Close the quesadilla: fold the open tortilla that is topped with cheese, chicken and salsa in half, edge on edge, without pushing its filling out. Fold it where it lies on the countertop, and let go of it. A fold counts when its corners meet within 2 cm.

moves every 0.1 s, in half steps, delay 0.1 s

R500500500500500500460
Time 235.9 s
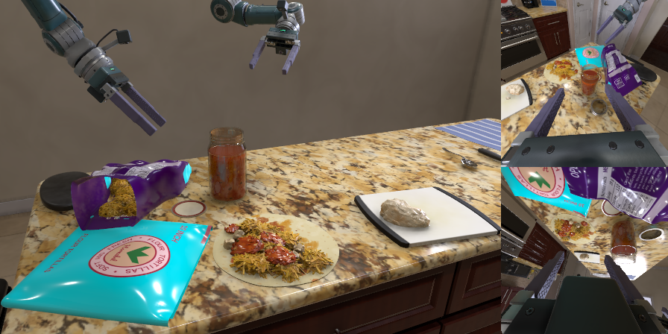C523 R456561444569572493499511599080e405467427 L513544519466553422407490534080e482507588

R506500500506506500460
R517502501516516498460
R532504503528528496500
R543504505538538496460
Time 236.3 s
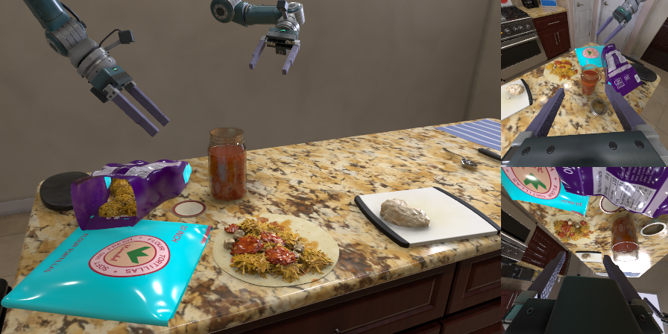C523 R459561444569572493509501600066e405468427 L513544519466553422407490534080e482507588

R551504504545544496460
R553504504549548497467
R557506505551550496500
R557506505551550496500
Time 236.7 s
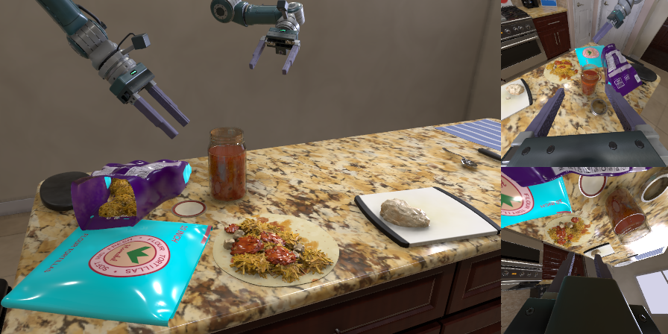C523 R470562445569572494539469587030e406472428 L513544519466553422407490534080e482507588

R557506505551552496500
R555504505551552498500
R555504505549550497500
R555506505549550497500
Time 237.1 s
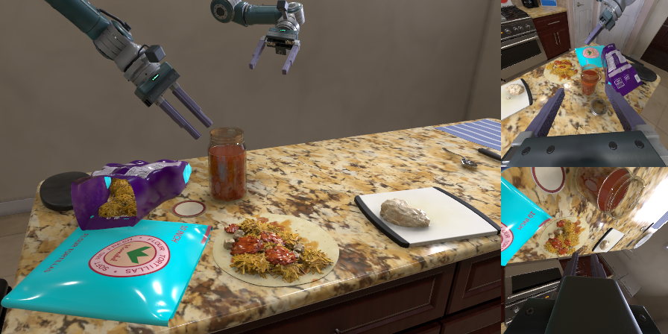C523 R482563446569573495564443552024e409478430 L513544519466553422407490534080e482507588

R555506505549550499500
R557504505551552498500
R555504505551552498500
R555506505549552497500
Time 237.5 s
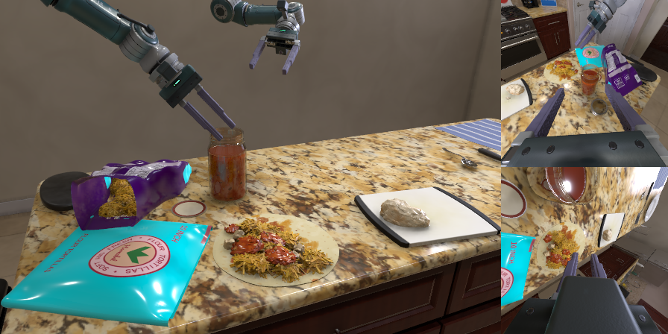C523 R493564447568573496573432504024e413485432 L513544519466553422407490534080e482507588

R557506505549550499500
R555506505549550499500
R557504505549552499500
R554506506549552499500
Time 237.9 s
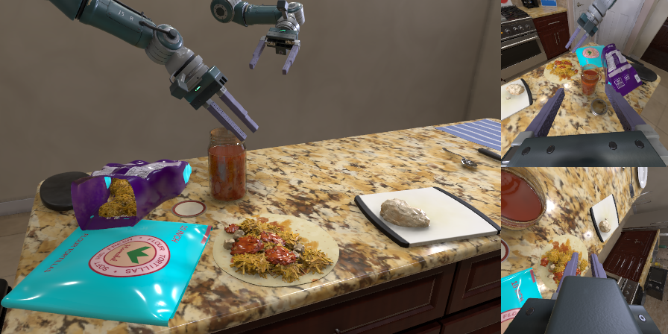C523 R504566448568573497565438456024e419491435 L513544519466553422407490534080e482507588

R555504503549550499500
R555506503549550499500
R557504505550552501500
R555506505550552501500
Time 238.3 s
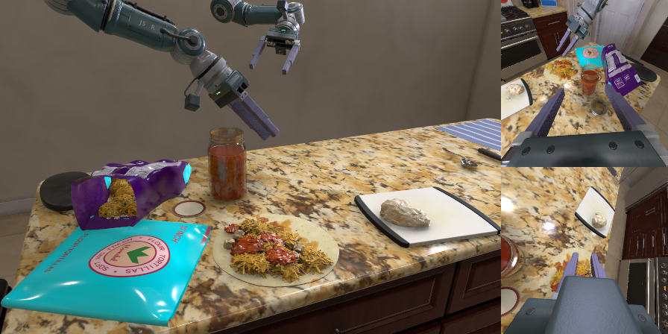C523 R516567449567574499542461418024e427497440 L513544519466553422407490534080e482507588

R551504504546548500500
R545504504539542499500
R536502502531532500500
R528502503523524500500
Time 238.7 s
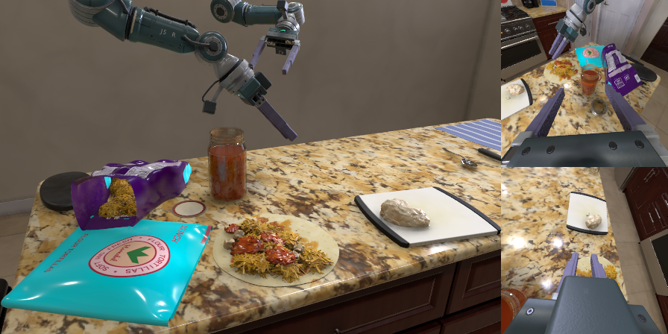C523 R525568450567574500515487402024e434501445 L513544519466553422407490534080e482507588

R517502501515516500500
hold
hold
hold
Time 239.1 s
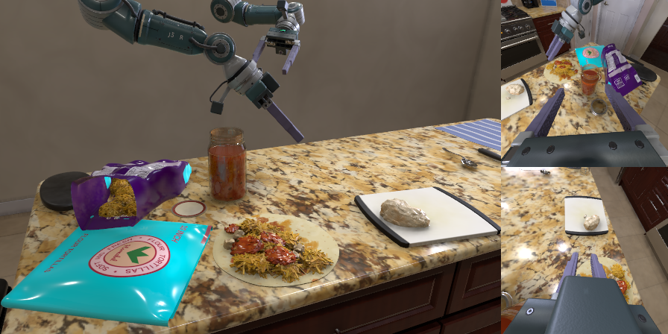C523 R527568450567574500508493401024e435502447 L513544519466553422407490534080e482507588

hold
R500508500e501506498 L500508500e500508500
R500520500e501518498 L500518500e500518500
R500532500e501532498 L500532500e500532500
R500542500e500540500 L500542500e500542500
R500552500e503548503 L500554500e499546498
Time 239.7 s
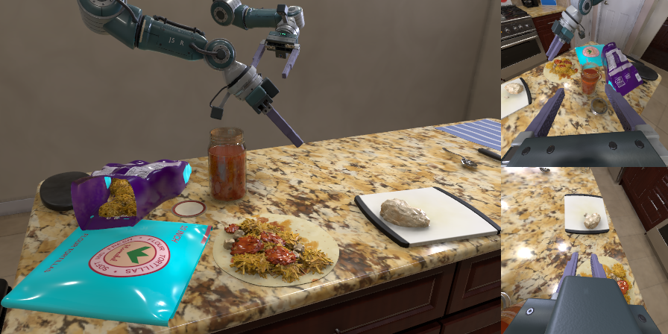C523 R527573450567574500508493401024e436508446 L513549519466553422407490534080e482512588

R500556500e503548503 L500556500e499546498
R500550500e502546501 L500552500e499546498
R500546500e500544500 L500544500e500544500
R500544500e500544500 L500544500e500544500
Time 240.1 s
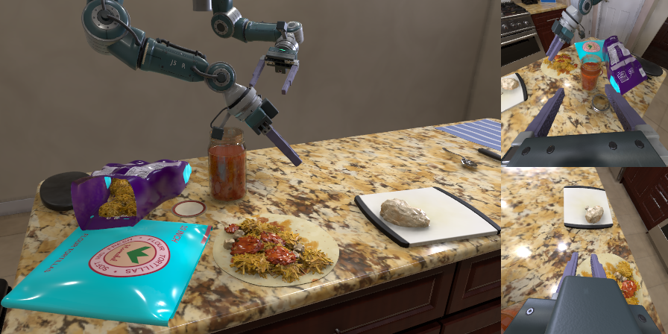C523 R527583450567574500508493401024e436517447 L513559519466553422407490534080e482521587

R500546500e500544500 L500544500e500544500
R500542500e500544500 L500542500e500544500
R500542500e500544500 L500542500e500544500
R500542500e500544500 L500544500e500544500
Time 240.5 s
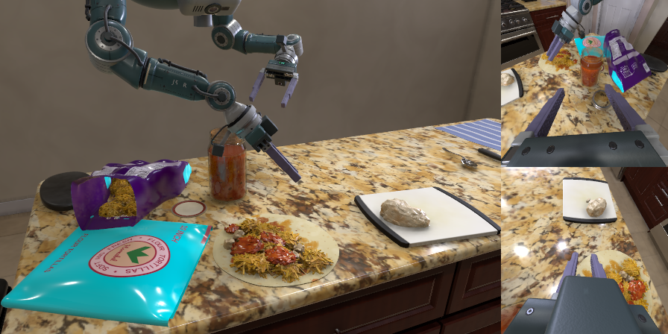C523 R527592450567574500508493401024e436526447 L513568519466553422407490534080e482530587

R500544500e500544500 L500544500e500544500
R500544500e500544500 L500544500e500544500
R500544500e500544500 L500544500e500544500
R500542500e500544500 L500544500e500544500
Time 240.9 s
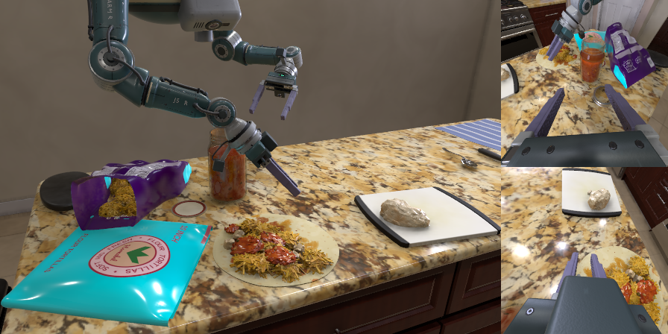C523 R527601450567574500508493401024e436535447 L513577519466553422407490534080e482539587

R500542500e500544500 L500542500e501544502
R500538500e499544498 L500538500e501544502
R500530500e496542495 L500530500e499542504
R500518500e497526497 L500518500e501528502
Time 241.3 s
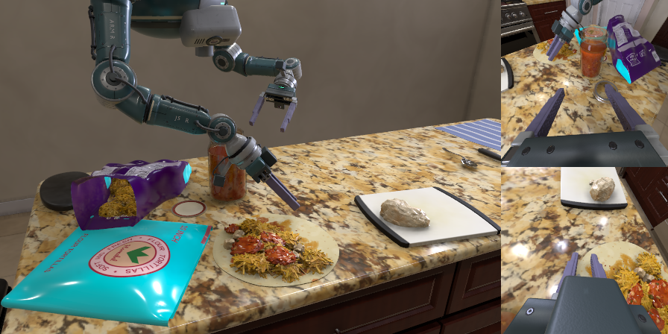C523 R527609450567574500508493401024e436543446 L513585519466553422407490534080e482548588

hold
hold
hold
R500506500
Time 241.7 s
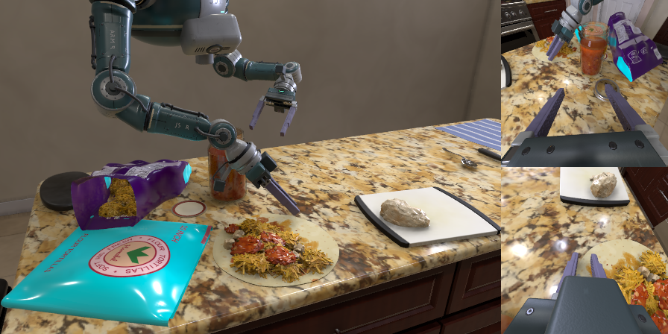C523 R527610450567574500508493401024e435544446 L513586519466553422407490534080e482549588

R500510500
R500512500
R500510500
R500508500
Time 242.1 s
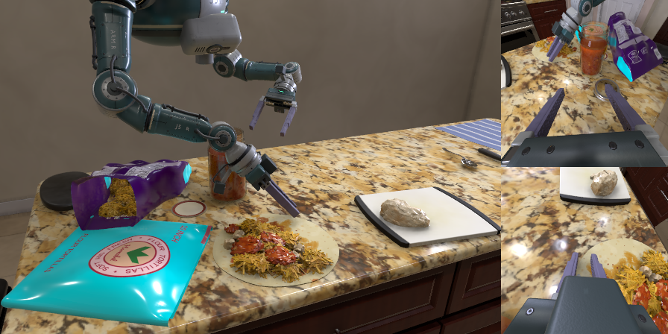C523 R527612450567574500508493401024e436545447 L513586519466553422407490534080e482549588

R500506500
R501506502
R500506500
R500506500
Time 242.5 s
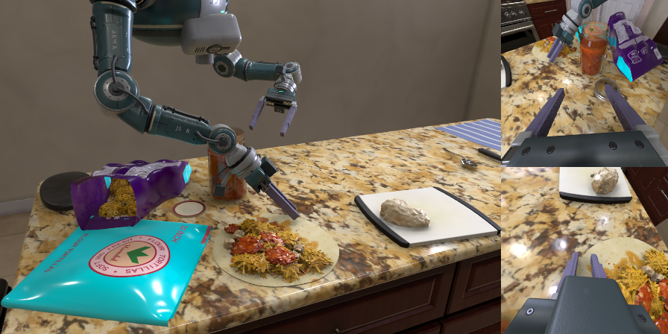C523 R527613450567574500508493401024e437545447 L513586519466553422407490534080e482549588

hold
R500504500
R500504500
R500506500
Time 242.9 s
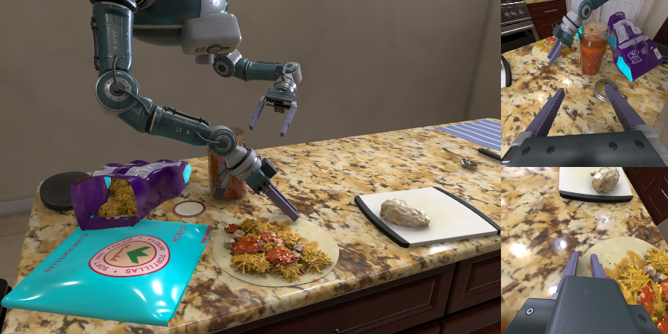C523 R527614450567574500508493401024e437545448 L513586519466553422407490534080e482549588

R500506500
R500500500
hold
hold
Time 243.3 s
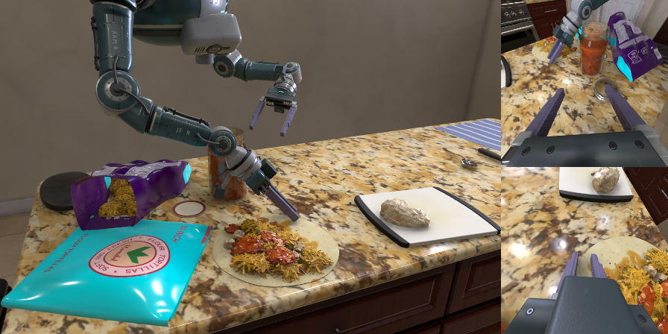C523 R527614450567574500508493401024e437545447 L513586519466553422407490534080e482549588

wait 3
R500502500
R500504500501500502495
R499504498
R499504496500500500490
R500504494
R499504490500500500485
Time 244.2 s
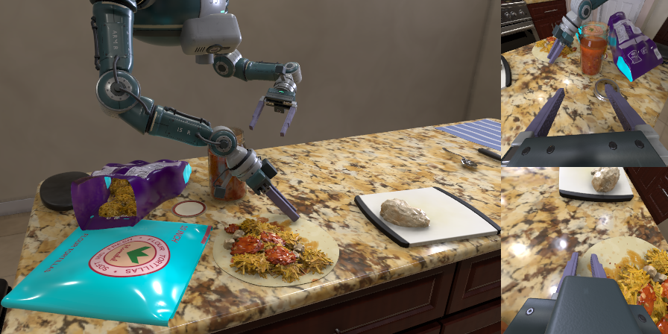C523 R527614450567574500508493401021e437545447 L513586519466553422407490534080e482549588

R500504492
R498504494501500502495
hold
hold
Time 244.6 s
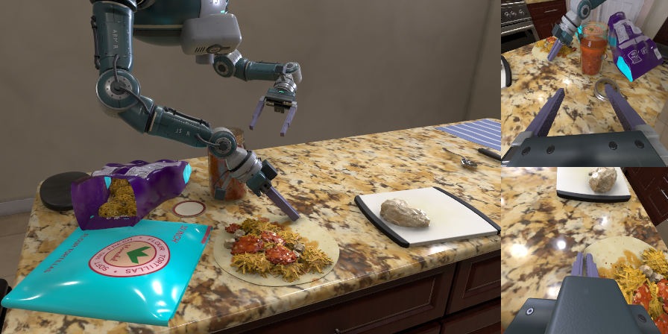C523 R527614448567574500508493401003e438544446 L513586519466553422407490534080e482549588

hold
hold
R498504499499500502490
hold
hold
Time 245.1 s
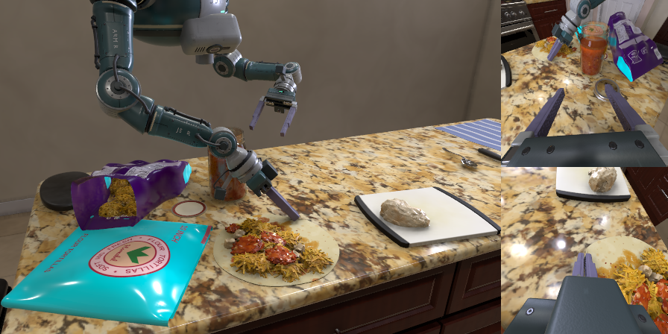C523 R527614448567574500508493401002e438544446 L513586519466553422407490534080e482549588

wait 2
R496492499502504499500
R493478498502508501500
R491460490504514501500
R488448480504516501500
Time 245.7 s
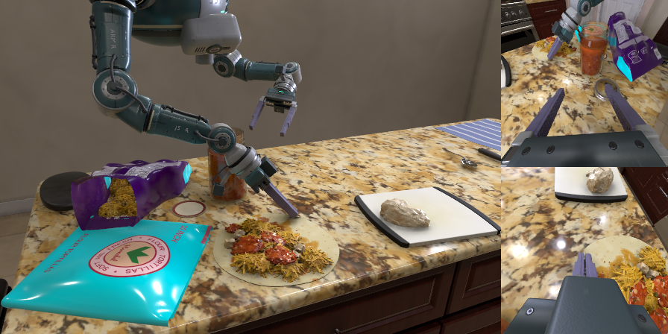C523 R526610447567575498503495400002e435544446 L513586519466553422407490534080e482549588

R485440469506518500500
R484436459506520500500
R482436451508522500500
R479440448508522500500
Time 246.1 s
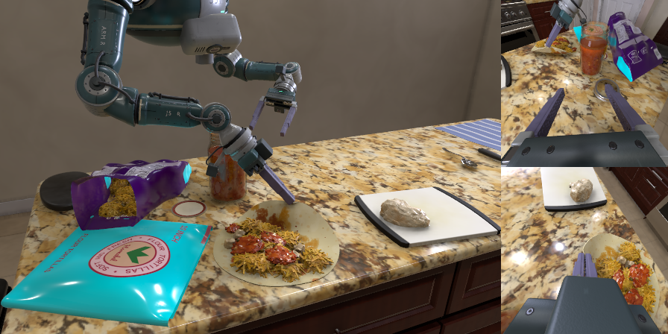C523 R523598440566575492489499401002e429541442 L513586519466553422407490534080e483549588

R478444444508522500500
R478446442508522500500
R476452438508522498500
R475458434506522498500
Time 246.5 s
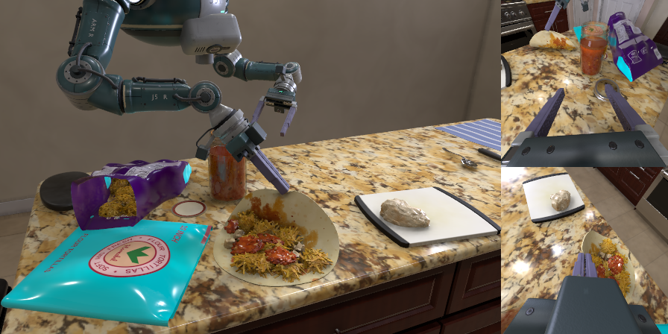C523 R518587428565575487474505403002e424536436 L513586519466553422407490534080e482549588

R472468431506520498500
R471476427508520498500
R470492423508522498500
R471508425506522498500
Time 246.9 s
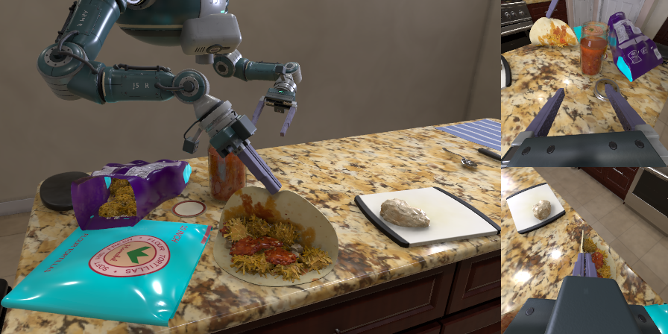C523 R513582414563575481461510409002e420530432 L513586519466553422407490534080e482549588

R470528431506522498500
R474544437506522498500
R477558446506522498500
R481564455505522496500
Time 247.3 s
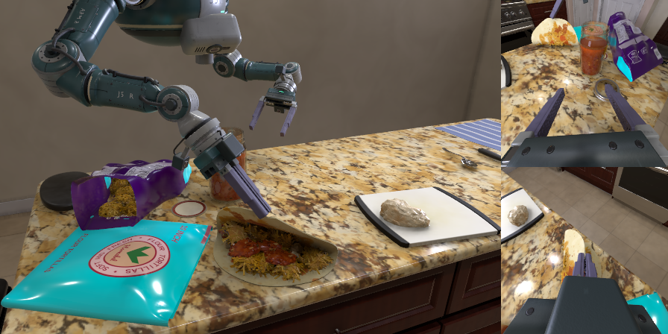C523 R508590401561575476448515416001e420531432 L513586519466553422407490534080e482549588

R484570465505522496500
R488574472505522496500
R493570481505518496500
R495560489504514499500
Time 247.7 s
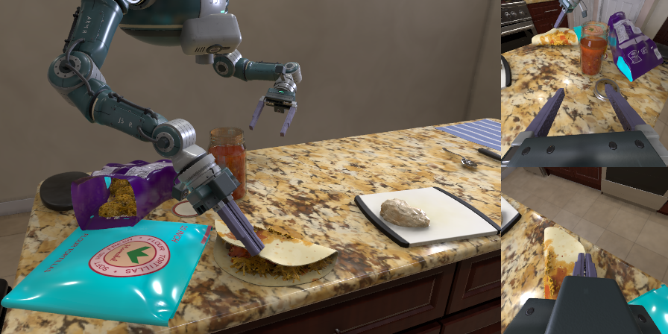C523 R505604395559575470437520425001e425537437 L513586519466553422407490534080e482549588

R496546495
R497534497
R500526500491500507500
R502518501483500515500
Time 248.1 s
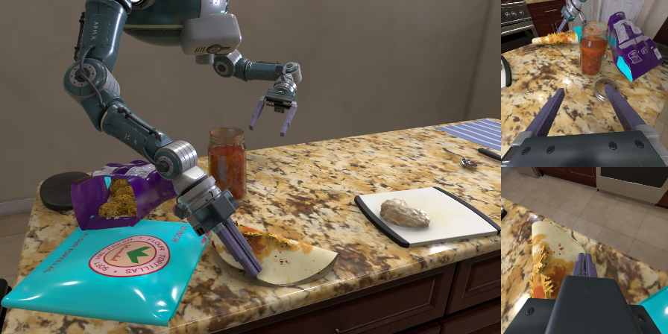C523 R505612394558575468435518426001e429539439 L513587519466553422407490534080e482549588

R501516502479500520500
R500512500479500520500
R498508499485502513500
hold
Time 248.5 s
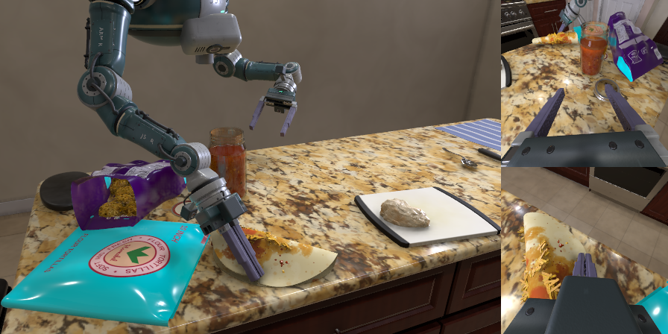C523 R505613394549576458434501425001e432543445 L513586519466553422407490534080e482549588

hold
R496508501501500502500
hold
R498506501494490508512
R497504497485470519500
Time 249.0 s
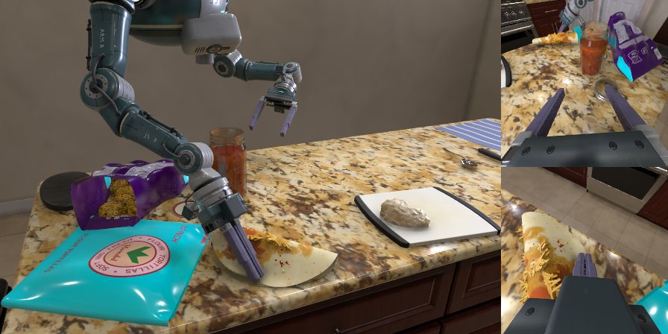C523 R505613394548576457435499424001e433544445 L513587519466553422407490534080e482549588

R498502494474454526516
R502498493472448526500
R506496498472448526508
R508496500472448526500
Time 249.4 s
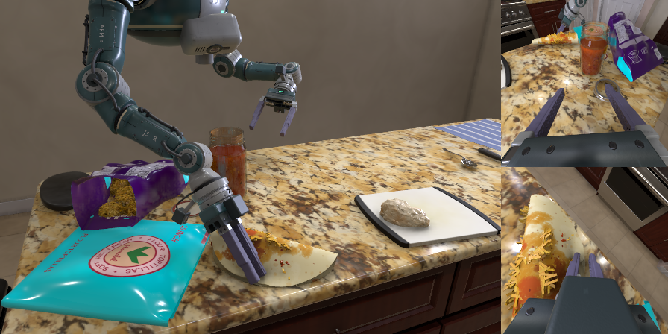C523 R506612393549577459465474410022e433540439 L513586519466553422407490534080e482549588

R509496502472448525505
R509496502473448522500
R509496504475448522505
R509496504474448520500
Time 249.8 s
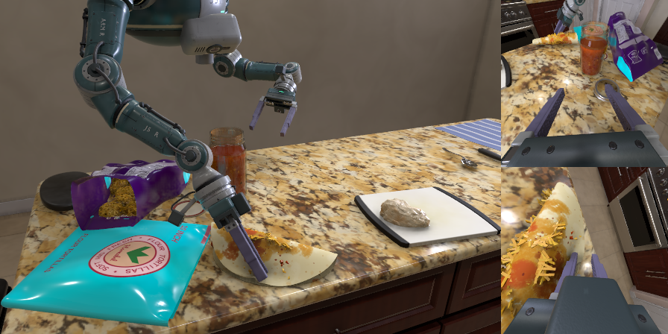C523 R508611393551577462503454411032e434535435 L513586519466553422407490534080e482549588

R510496506472448520505
R510496507474448518500
R509498510473448516505
R508496508475448513500
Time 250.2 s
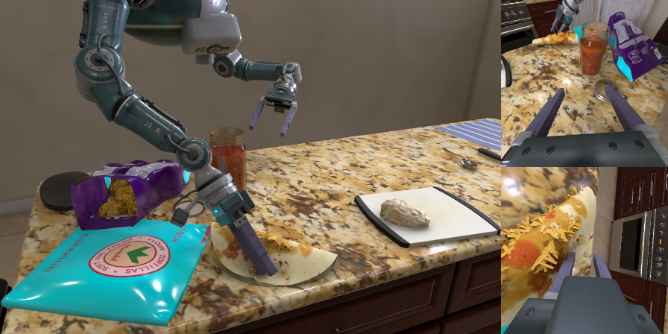C523 R511610394555576466538441429041e436531431 L513586519466553422407490534080e482549588

R508498512475448513505
R508496512474450511500
R507498517474450509505
R507498517475450507500
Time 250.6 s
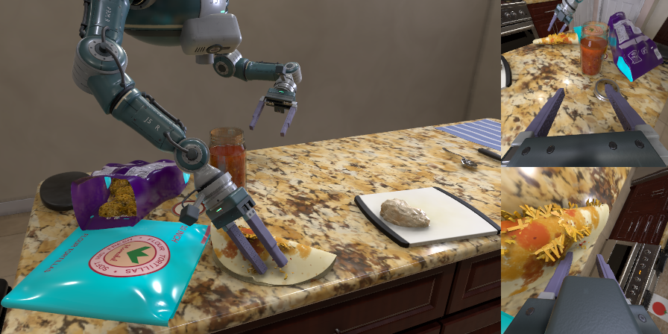C523 R512609396560575473563434459050e437527428 L513586519466553422407490534080e482549588

R507498517475450507505
R507496517474450505500
R507496519473452501505
R508496521473452499500
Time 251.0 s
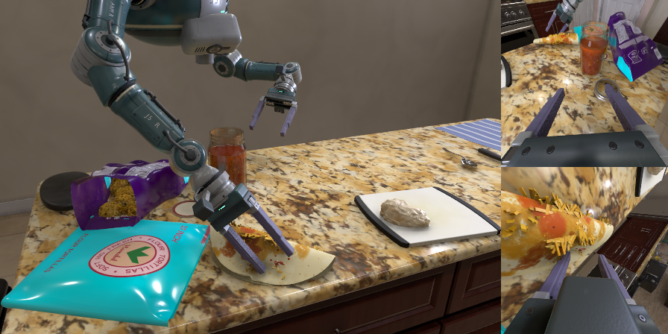C523 R514608399566572481573432495059e439524426 L513586519466553422407490534080e482549588

R504496522472452497505
R504496522474452495500
R500498523473454493506
R498496523473456491500
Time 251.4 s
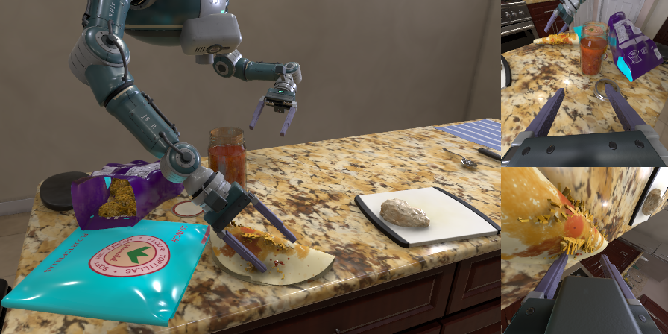C523 R515607403573568490567433532069e438525426 L513586519466553422407490534080e482549588

R494498522472456489500
R491500521472456487500
R492504517473466493492
R496508507478482502500
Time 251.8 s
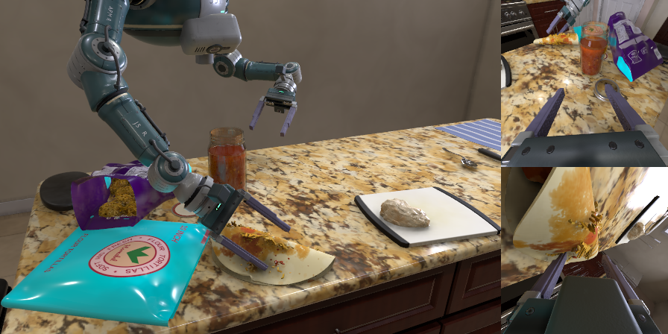C523 R514606407579562499549438561069e436528428 L513586519466553422407490534080e482549588

R499512502480496512487
R500514500480500516500
R500514500478500517482
R500514500476500519500
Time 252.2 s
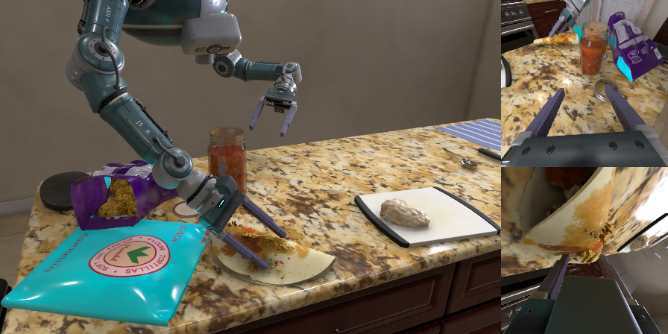C523 R513609407573568491552453571049e435527428 L513586519466553422407490534080e482549588

R498514501473500522492
R498514499471500523500
R498514499471500523497
R498514499472500520500
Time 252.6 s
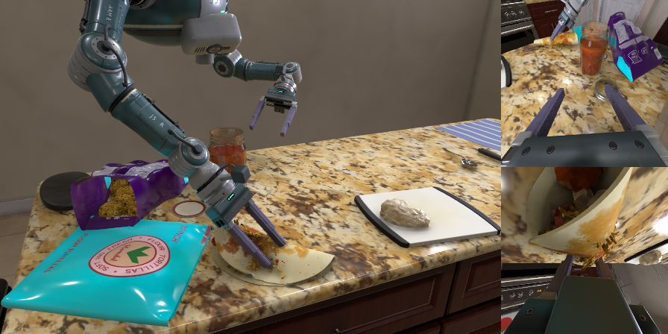C523 R514611407563574478557475578040e437527428 L513586519466553422407490534080e482549588

R496514499476500519500
R496512501482502516500
R494510502487502512500
hold
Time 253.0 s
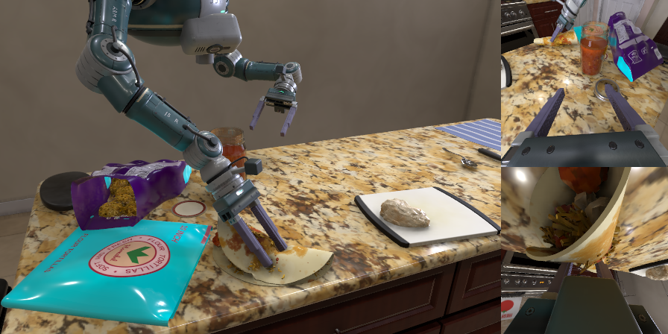C523 R514612407556576467559491580040e440528428 L513586519466553422407490534080e482549588

hold
hold
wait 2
R494496502e494500500
R492482502
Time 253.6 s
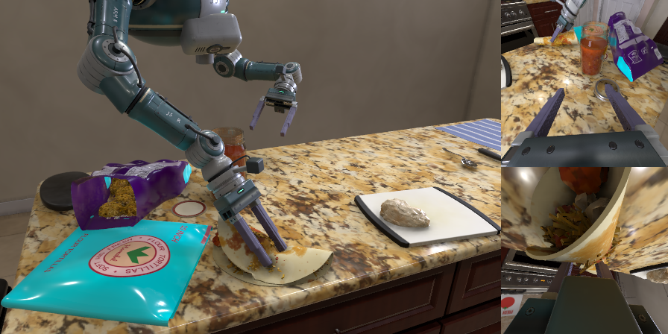C523 R514611407555576467559492580040e439528428 L513586519466553422407490534080e482549588

R488466508
R485450513501500502490
R472442526500500500490
R461446538500500500473
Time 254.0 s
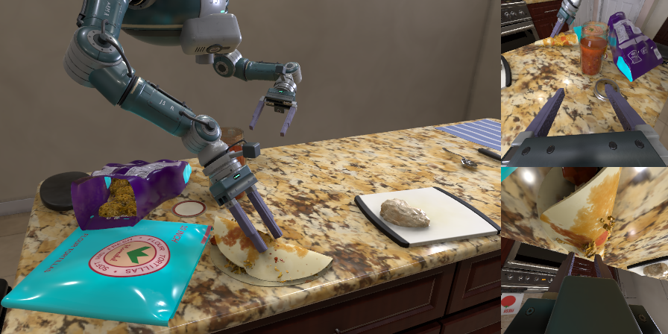C523 R510602410554577466560493580039e434522425 L513586519466553422407490534080e482549588

R456462543
R460478542
R467496532
R475506523
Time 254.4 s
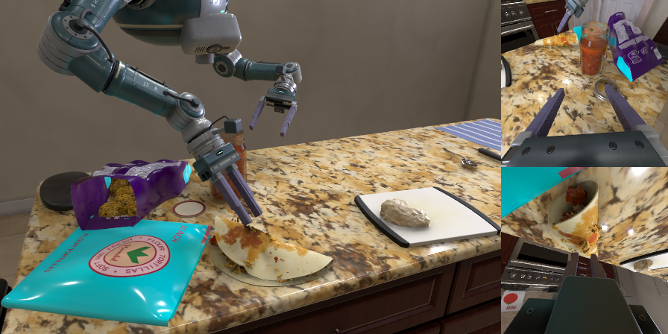C523 R502597418555577466560493580014e427518423 L513586519466553422407490534080e483549588

R487506512
hold
hold
hold
R503508503
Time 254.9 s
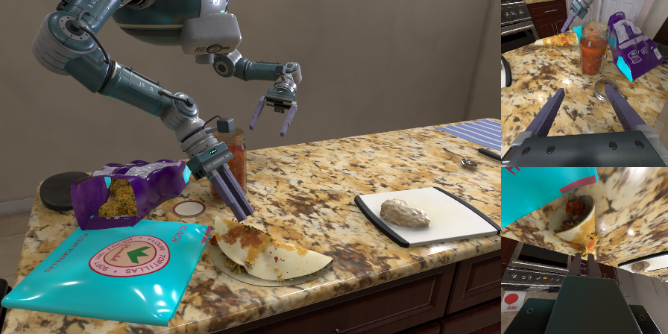C523 R500598420554577466560493580012e426518423 L513586519466553422407490534080e482549588

R505518505
R505524505
R501524502
R498524499
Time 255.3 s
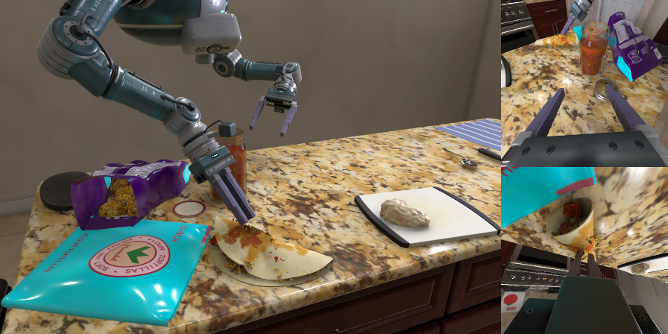C523 R501601420555577467560493580012e427521425 L513586519466553422407490534080e482549588

R496524495
R497522488
R493518483
R492516479
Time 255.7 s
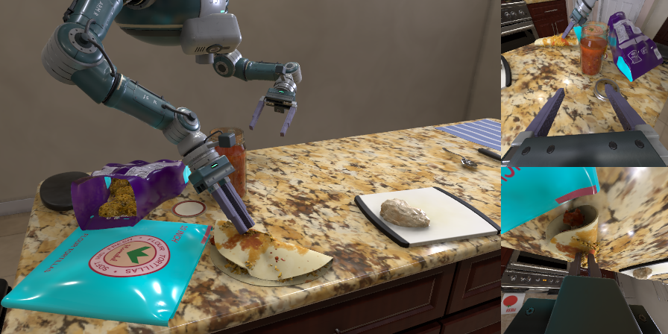C523 R500606419555577467559493580012e428523426 L513586519466553422407490534080e482549588

R492514479
R493514481
R494514485
R495516489
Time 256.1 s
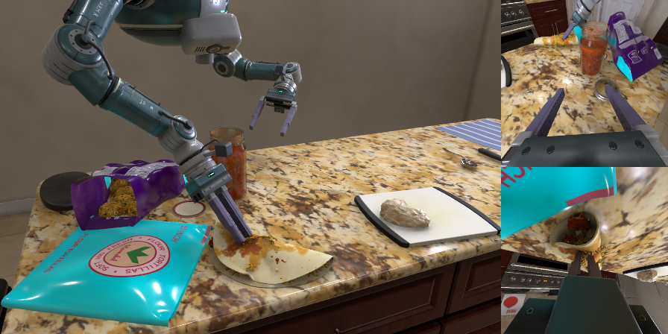C523 R499608415555577467559492580012e427524426 L513586519466553422407490534080e482549588

R496516493
R497516497
R498514499
hold
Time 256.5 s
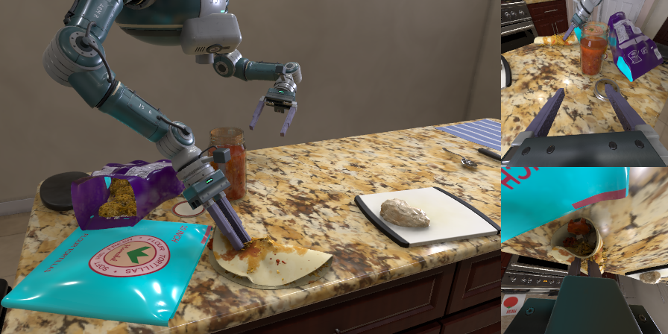C523 R499610414555576467559492580012e428525426 L513586519466553422407490534080e482549588

hold
hold
R496498501
R497486503501500502540
R495470504501500502540
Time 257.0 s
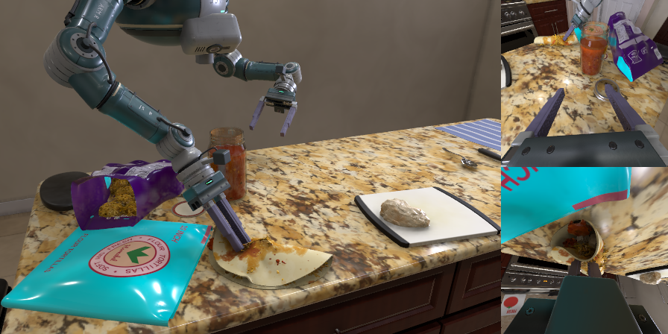C523 R499610414555577467559492580012e427524426 L513587519466553422407490534080e482549588

R493454504500500500540
R484440509500500500540
R477432515500500500540
R470432519500500500540
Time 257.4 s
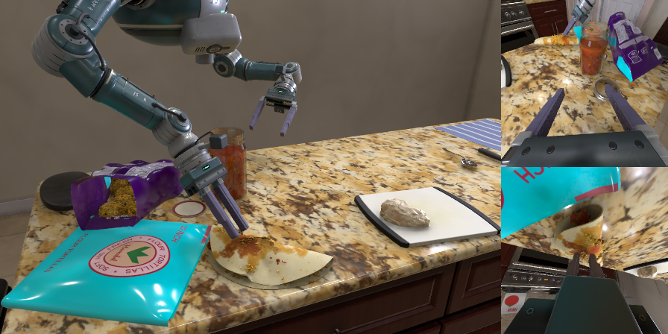C523 R496600415555577467559492580027e423516423 L513586519466553422407490534080e482549588

R467438522500500500540
R467450522500500500539
R472462520
R482480511
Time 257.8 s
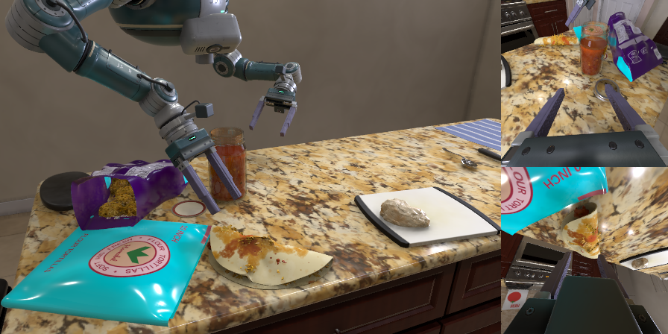C523 R490588419555577467560493580052e417506421 L513586519466553422407490534080e482549588

R493494504
hold
hold
hold
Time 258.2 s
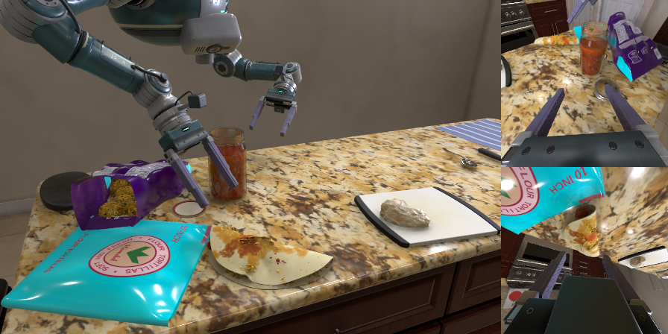C523 R488587420555577467560493580080e417506421 L513586519466553422407490534080e482549588

hold
hold
hold
hold
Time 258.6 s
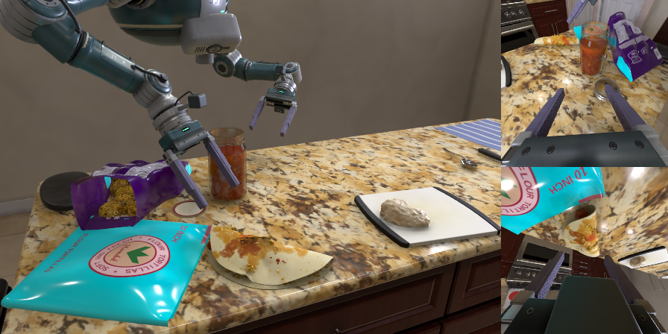C523 R488587420555577467560492580080e417506421 L513586519466553422407490534080e482549588

hold
hold
hold
hold
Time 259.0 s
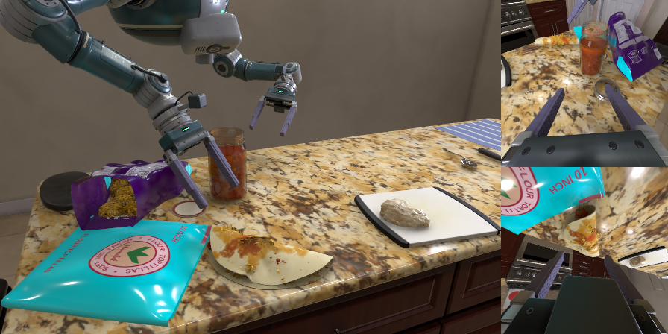C523 R488587420555577467560492580080e417506421 L513586519466553422407490534080e482549588

done
